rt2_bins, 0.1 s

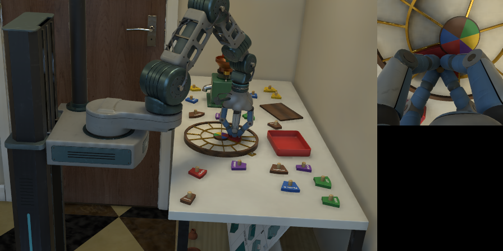R 478 253 39, 0 1 -100, 19 98 1, 7, tips 0 -13 157, 13 0 157, 0 14 157, -13 0 157. Base. Camera 261 -1421 783, 3 92 -40, 100 0 6

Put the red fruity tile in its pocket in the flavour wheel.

0 128 128 128 128 128 128 237 128 126 128 130 128 128 128 130 128 126 128 128 128 128 128
